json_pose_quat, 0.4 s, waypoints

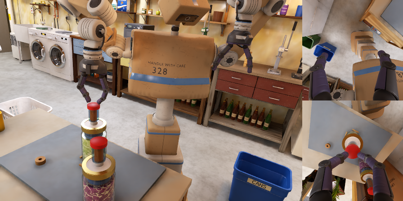R 389 -326 1119, 0 0 -100, 24 97 0, 22, tips 0 -19 146, 0 20 147. L 282 201 1240, 0 0 -100, 0 -100 0, 126, tips 0 75 146, 0 -74 147. Base. Camera 1100 -199 1429, -92 10 -39, 7 99 9
{"right": {"position": [0.389, -0.326, 1.119], "rotation": [0.002, -0.119, -0.993, 0.000], "gripper": 0.022, "thumb": [0.000, -0.019, 0.146], "index": [0.000, 0.020, 0.147]}, "left": {"position": [0.282, 0.201, 1.240], "rotation": [0.000, 1.000, 0.000, -0.001], "gripper": 0.126, "thumb": [0.000, 0.075, 0.146], "index": [0.000, -0.074, 0.147]}, "base": [0.000, 0.000, 0.000]}

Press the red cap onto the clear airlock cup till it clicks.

{"right": {"position": [0.389, -0.327, 1.118], "gripper": 0.007, "thumb": [0.000, -0.011, 0.146], "index": [0.000, 0.012, 0.147]}}
